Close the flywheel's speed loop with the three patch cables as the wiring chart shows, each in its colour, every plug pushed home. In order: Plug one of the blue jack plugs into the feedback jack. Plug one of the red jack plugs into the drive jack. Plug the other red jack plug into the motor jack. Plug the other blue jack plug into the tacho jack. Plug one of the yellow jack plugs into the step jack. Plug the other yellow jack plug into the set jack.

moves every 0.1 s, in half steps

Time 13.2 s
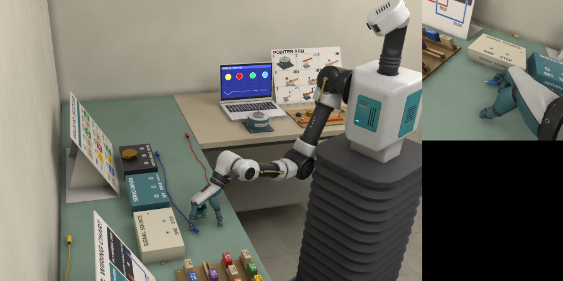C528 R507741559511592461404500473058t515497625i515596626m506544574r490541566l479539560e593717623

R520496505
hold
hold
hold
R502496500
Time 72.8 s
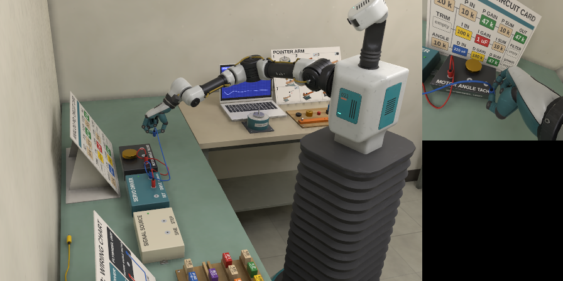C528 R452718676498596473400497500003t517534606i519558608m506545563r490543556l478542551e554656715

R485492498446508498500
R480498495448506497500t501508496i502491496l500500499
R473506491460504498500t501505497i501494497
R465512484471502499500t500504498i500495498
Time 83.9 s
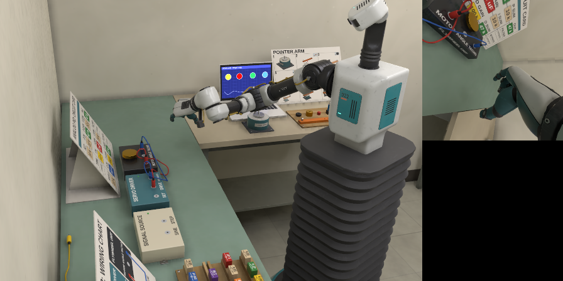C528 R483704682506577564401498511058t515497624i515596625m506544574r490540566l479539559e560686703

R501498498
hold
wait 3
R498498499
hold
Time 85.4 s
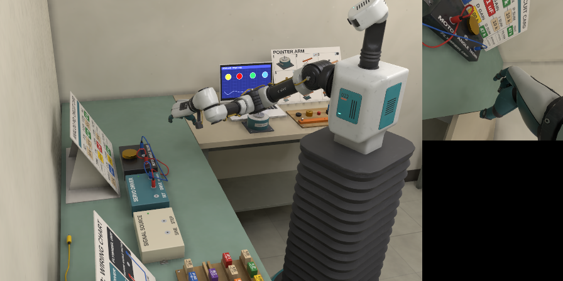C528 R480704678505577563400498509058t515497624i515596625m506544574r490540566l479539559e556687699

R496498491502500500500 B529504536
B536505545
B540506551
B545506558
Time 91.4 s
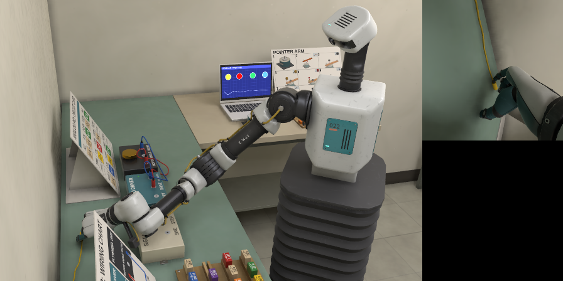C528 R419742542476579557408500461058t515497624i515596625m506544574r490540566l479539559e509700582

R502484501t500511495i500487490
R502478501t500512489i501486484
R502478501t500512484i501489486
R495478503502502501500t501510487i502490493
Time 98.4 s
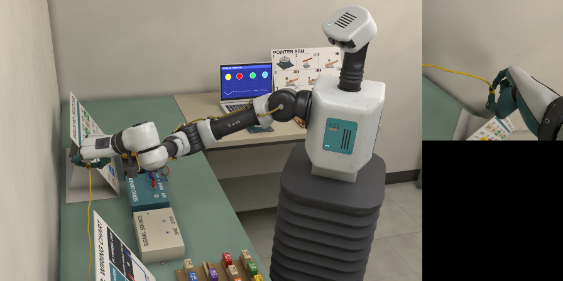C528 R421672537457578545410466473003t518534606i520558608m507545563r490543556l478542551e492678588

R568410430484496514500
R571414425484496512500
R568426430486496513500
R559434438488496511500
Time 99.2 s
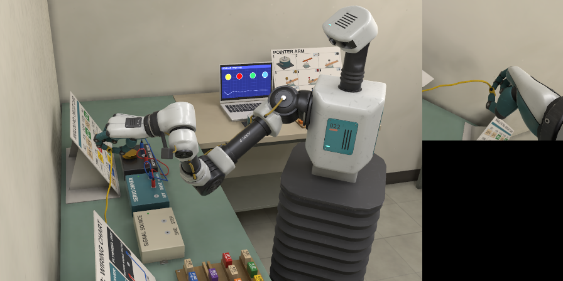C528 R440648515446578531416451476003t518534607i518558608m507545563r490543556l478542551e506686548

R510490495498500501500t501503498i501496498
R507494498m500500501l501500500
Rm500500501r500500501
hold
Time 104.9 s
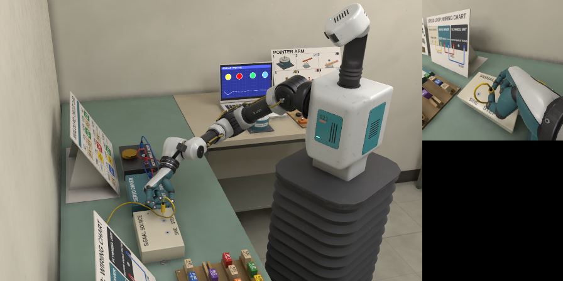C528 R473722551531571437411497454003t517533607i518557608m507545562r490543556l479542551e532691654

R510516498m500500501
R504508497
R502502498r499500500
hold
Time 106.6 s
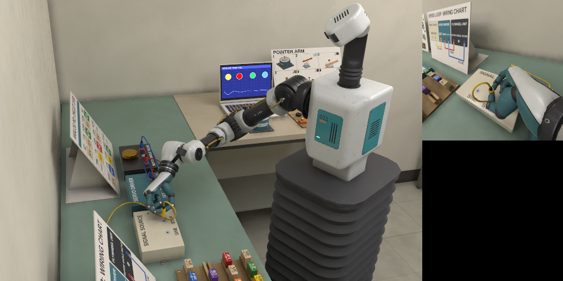C528 R473726551532572438413498451003t518533607i519557608m507545563r490543556l479542551e534694652

R502508500500490500500
R509502504500488500500
R514500510500486500500
R519498513502484500500
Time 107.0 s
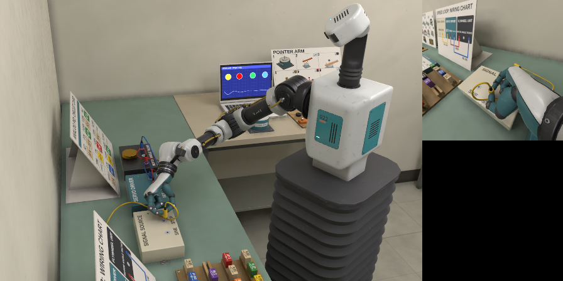C528 R474727552538572442417498444003t518533607i519557608m507545563r490543556l479542551e532692653

R521496514500486500500
R516496509500490500500
hold
R495496493
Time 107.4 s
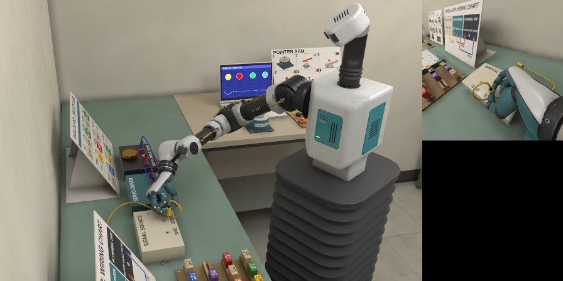C528 R477727554541572444421498439003t518533607i519557608m507545563r490543556l479542551e530687656

R488496488
R483496483
R485496484
R490496488
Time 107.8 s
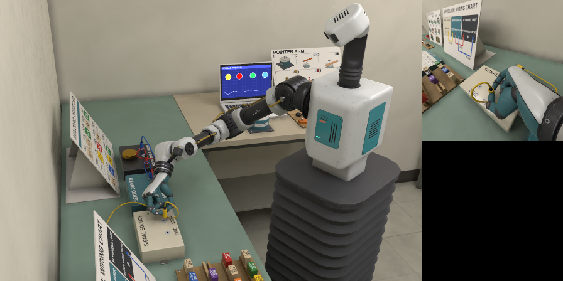C528 R473726551541572444421498439003t518533607i519557608m507545563r490543556l479542551e530692651

hold
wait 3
R502498500
R502500500502500500500
hold
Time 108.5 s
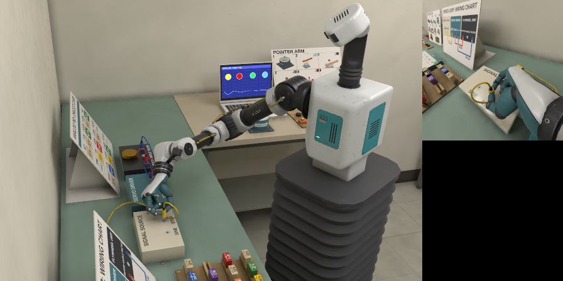C528 R473727551541572444421498439003t518533607i519557608m507545563r490543556l479542551e530693650

hold
R502500498
R502504498
R502506498
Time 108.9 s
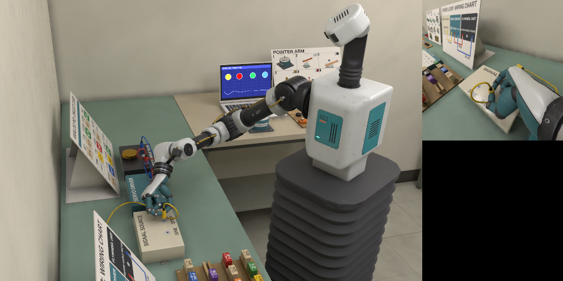C528 R473727551541572445421499439003t518533607i519557608m507545563r490543556l479542551e530694650

R502504500
hold
R502500500
Rt501505498i501494497
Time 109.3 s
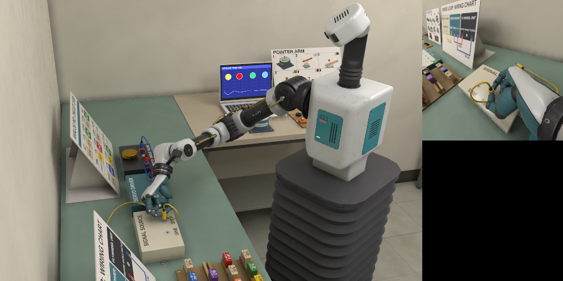C528 R473728551541572445421499439003t518533606i519557608m507545563r490543556l479542551e530694649

Rt501506497i501493496
R502500498502500502500t501511495i502489494r500500501l500500501
R504504497505500503500t501517491i503484490m500500501
R504508497507500505500t502521487i504481486
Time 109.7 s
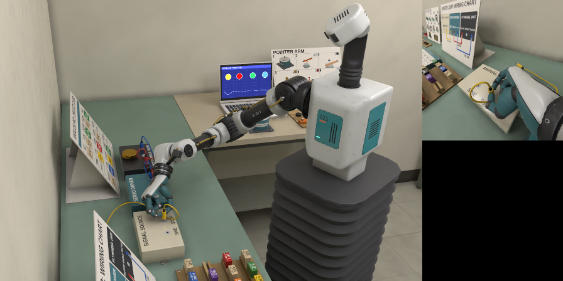C528 R473728551541573445421499439003t519533607i519557608m507545564r490543557l478542552e531694649

R504510497509500506500m500500499r500500499
R502512498t502522487i504480486l500500499
R502512500r500501499
R500516502
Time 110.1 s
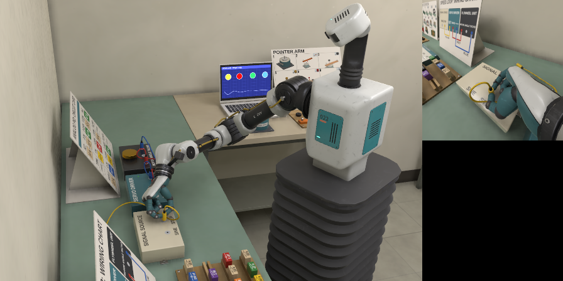C528 R473729551538576448421498439002t518534607i519557608m507545563r490543556l478542551e532696648

R500518502502500500500
R502520502
R502520502
R502522500
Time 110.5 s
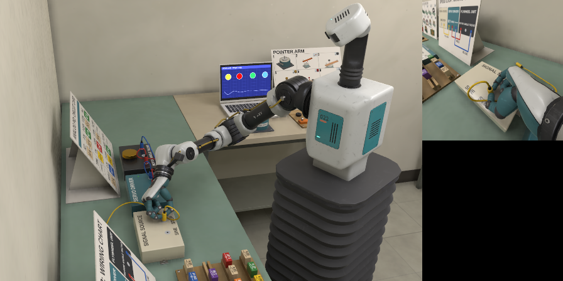C528 R473731551538576448421498439002t519534607i519557607m507545563r490543556l478542551e532697647

R504522499
R504518499
hold
hold
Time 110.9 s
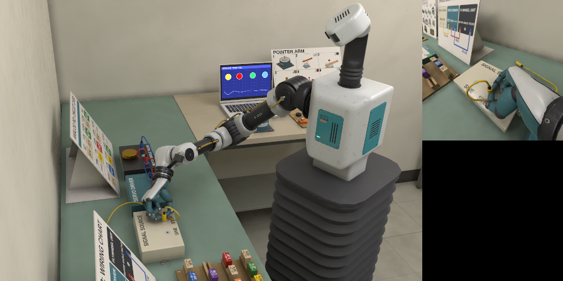C528 R472732552538576448421498439002t519534607i519557607m507545563r490543556l478542551e532697647

hold
hold
R504506499
R504500499
R504496499
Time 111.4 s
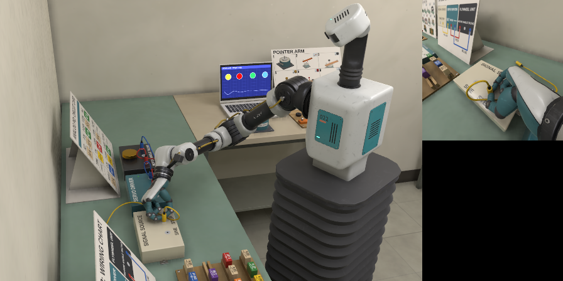C528 R472732552539577449421499439002t519534607i519557608m507545563r490543556l478542551e532697647

R504492499
hold
hold
hold
Rt501511494i502489494
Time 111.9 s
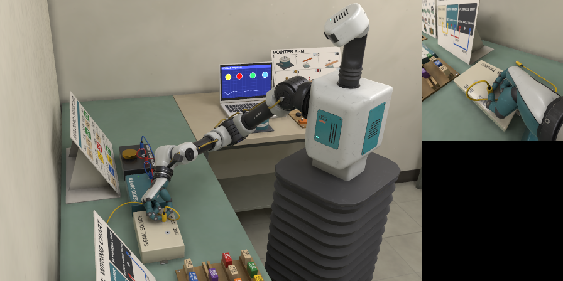C528 R473732552539577449421499439001t518534608i518557608m507545563r490543556l478542551e532697647

R504496497t500499500i500499500
R502498498t500498500i500502500
R502500500t500495500i499504499
Rt500491500i499511499m500499503r500499502l500499501
R502500500t500493500m500499507r500498506l501497503
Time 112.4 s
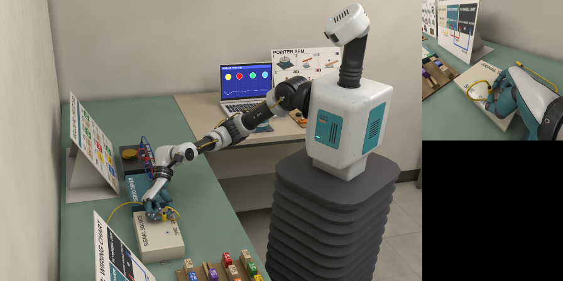C528 R473732552539577449421499439009t518529608i518562608m507544563r490543557l478541551e532697647

Rt499497499i499505500m500498507r500499504l500499504
Rt499501499m500500506r500497504l501499503
Rm500500505r500498504l500501505
R497486505r500499505
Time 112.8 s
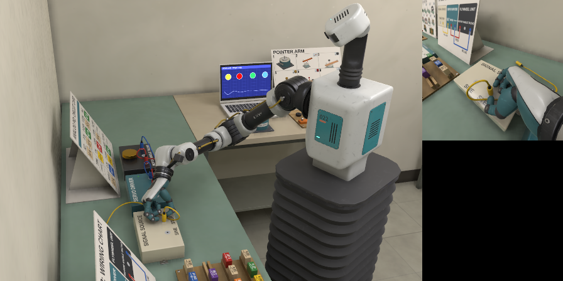C528 R473732552538577449421499439013t517527607i517567608m507543572r490540563l479539556e532697647

R490464514l500500505
R466448514502506500500
R438450503504520501500l501499501
R414466485509532502500
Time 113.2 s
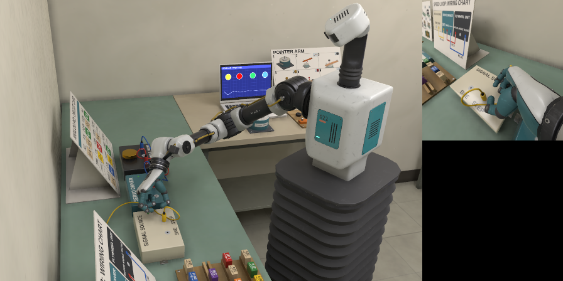C528 R466725554535578448417500444013t517527606i517567608m507543574r490540566l479539560e528691649

R404492467511540504500
R402512455513544504500
R402522451513546504500
R402526451513546504500
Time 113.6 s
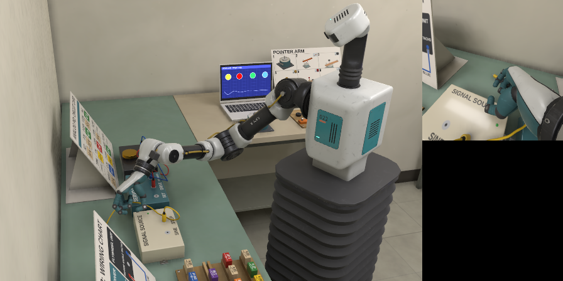C528 R446726547519582446405502469013t517527606i517567608m507543574r490540566l479539560e526703625

R404528451513546504500
R414532453511542504500
R430536460511534506500
R455540474509524504500
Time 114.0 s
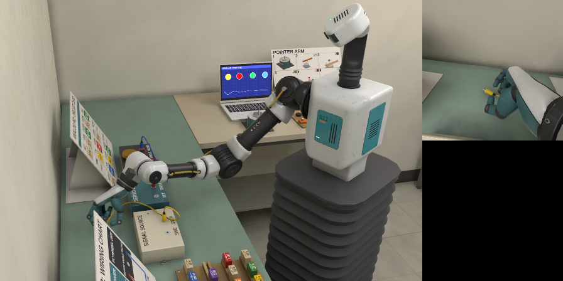C528 R427733539503586449400501496013t517527606i517567608m507543574r490540566l479539560e523703599

R479538486
R495532495
R502520500
R504510499
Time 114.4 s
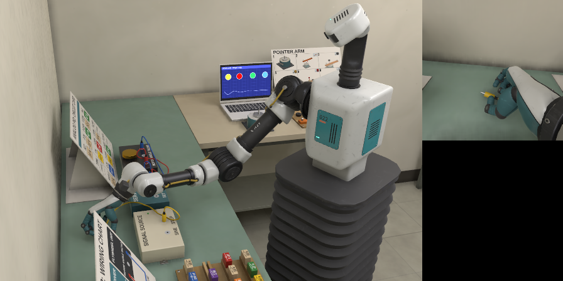C528 R424739537500587451400500501013t517527606i517567608m507543574r490540566l479539560e523702593

R504504499
hold
hold
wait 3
R504496501
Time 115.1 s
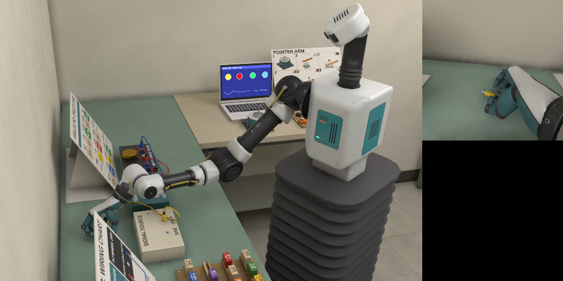C528 R424740537500587451400500501013t517527606i517567608m507543574r490540566l479539560e523702593

hold
hold
R502494502
hold
hold
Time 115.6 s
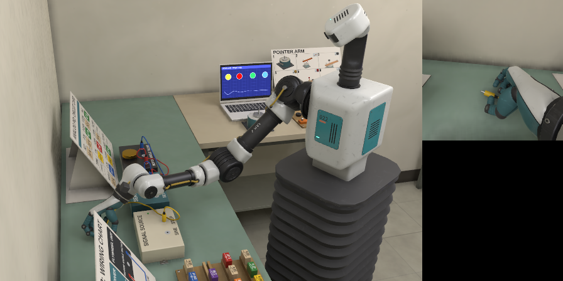C528 R424740537500587451400500501013t517527606i517567608m507543574r490540566l479539560e523702593

R502506500498500500500
R502516502
R502522502
R502520500
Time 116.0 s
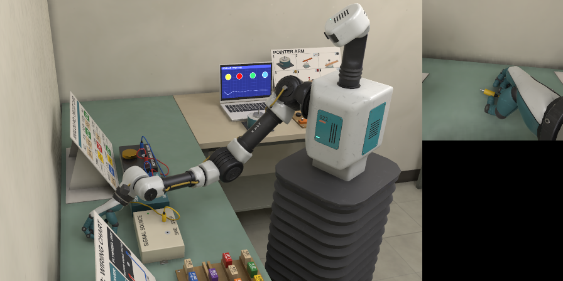C528 R424743537500587450400500501013t517527606i517567608m507543574r490540566l479539560e524703593

R502514500
R502506500
hold
R504498499
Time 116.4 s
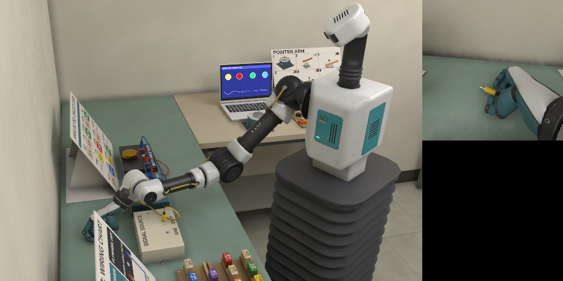C528 R424746537500587450400500501013t517527606i517567608m507543574r490540566l479539560e524703593

hold
hold
hold
Rt500504500i500495500
hold
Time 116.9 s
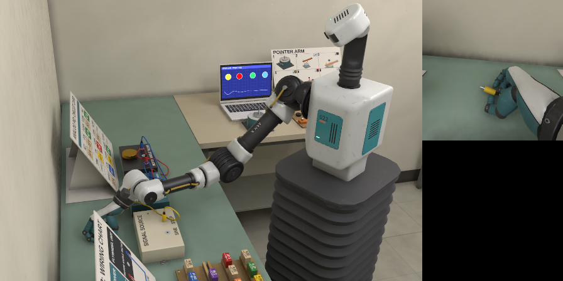C528 R424746537500587450400500501010t517529606i517565608m507543574r490540566l479539560e524703593

Rt500504500i500495500
Ri501495500
Ri501495500
Rt500502500i501495500
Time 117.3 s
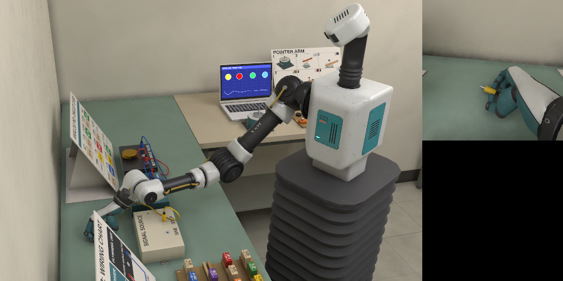C528 R424746537500587450400500501004t518532606i519559608m507543574r490540566l479539560e524703593

Rt500501500i500499500
Rt500503499i500496498r500500499l500500499
Rt501507497i501492496m500500497r500500497l500500497
Rt501510496i502490495
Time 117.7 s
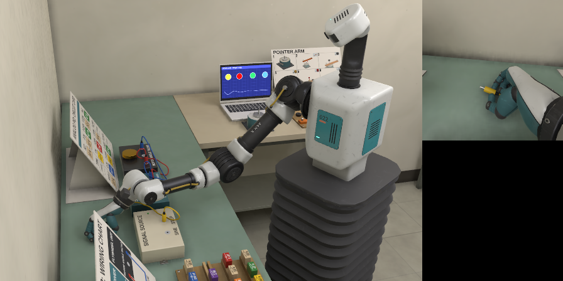C528 R424746537500587450400500501002t518533606i518557608m507543572r490540564l479539558e524703593

Rt500507497i501493497m500500497r500500497l501500497
Rt500504498i501496498m500500497r500500497
Rm500500497r500500497l501501498
Ri501495498m500500497r500500497l500500498
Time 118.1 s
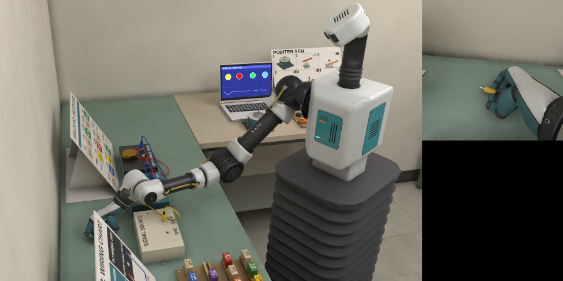C528 R424746537500587450400500501002t518534606i519557608m507543568r490540561l479540555e524703593

Rm500500497r500500497l500500498
hold
R502478500m500501498r500501498l500501498
R502448500
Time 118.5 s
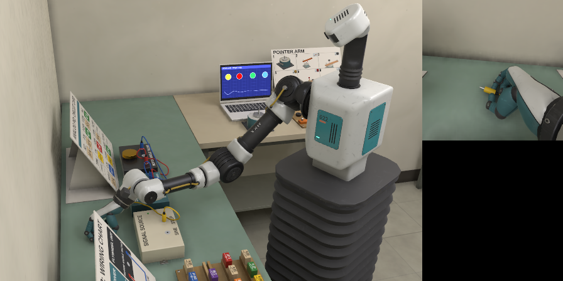C528 R424744537500587450400500501002t518534606i519557608m507544565r490540558l479540553e524703593

R507418507509496506500
R517404517525488514500m500501499r500502499l500501499
R525410526538480521500t501505498i501494497m500501498
R528424529545476524500t501506497i501493496l500501499
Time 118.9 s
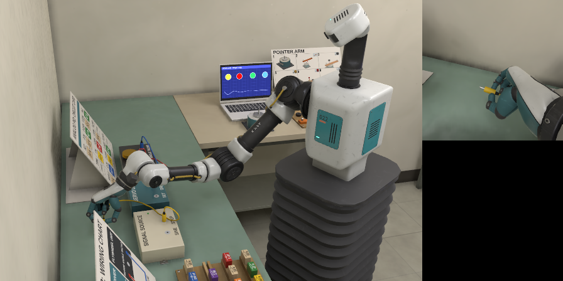C528 R427728541494594466401491492003t518534606i519557608m507545563r490542557l478541551e524703596

R530442529547476524500t501507497i502492496r499501499
R530450529547476524500t501508496i502491496
R532456531547476524500t501509495i502491495
R532460533547476524500t501510495i501490495
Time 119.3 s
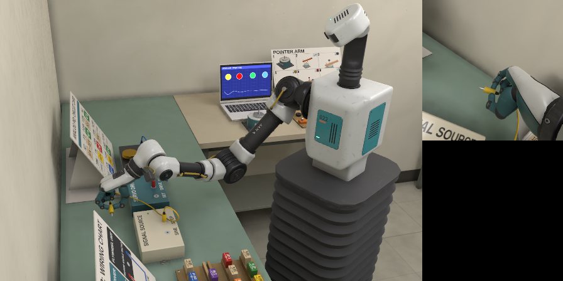C528 R432719549481598495406480471002t518534606i520557608m507545563r490543556l478542551e527706597

R535464534547476524500
R535470538547476524500
R536474540547476524500
R538478542545476524500
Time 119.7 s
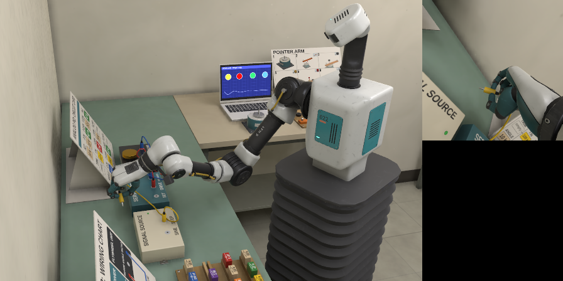C528 R438713557464591521417478449002t517534606i520557608m507545563r490543556l478542551e532710599

R541484545545476524500
R542488549547476524500t501508496i500492495
R545494555547478524500t502509496i501491495
R545500557547478524500t502508496i501492495
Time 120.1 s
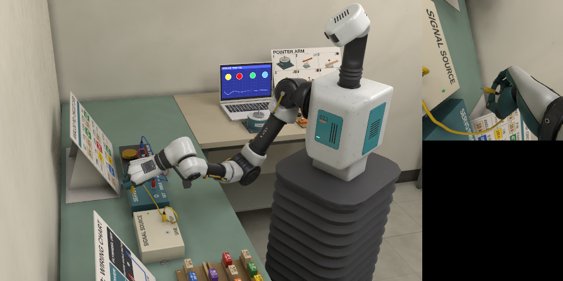C528 R445711568445573540429484431002t518534606i520557608m507545563r490543556l478542551e541715608

R548506562547476524500t501507497i501493496
R551510566547476524500t501506497
R555516565540480521500t501505498i501494497
R558526563533484516500t501506497
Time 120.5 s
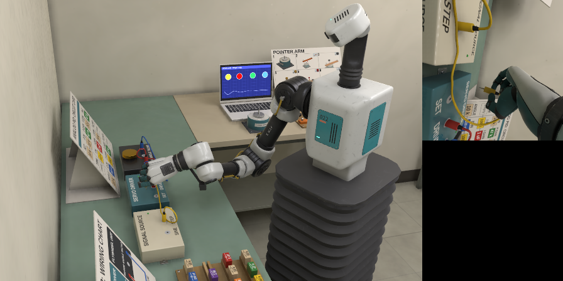C528 R454713581428550549443497418002t518534607i519557608m507545563r490543556l478542551e552717626

R552532549520490511500t501505498
R539534534509494506500t501504498i500495497
R522528518
R509522506
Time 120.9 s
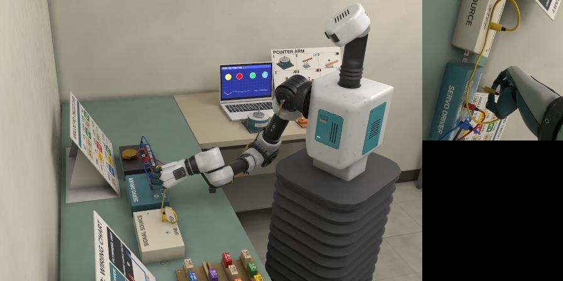C528 R461719588424544549446500416003t518534607i518557608m507545563r490543556l478542551e561714640

R504512499
R502506498
hold
hold
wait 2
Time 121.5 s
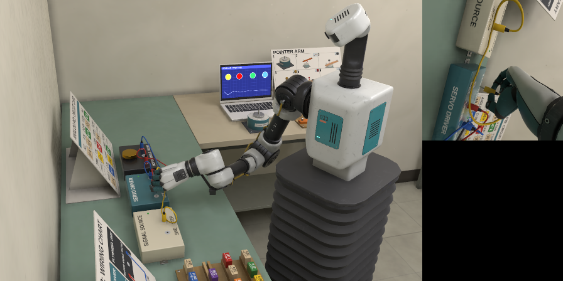C528 R461721588425544549446500416003t518534607i518557608m507545563r490543556l478542551e562714640

R502498498
R499498496
hold
R499498496
R502498498
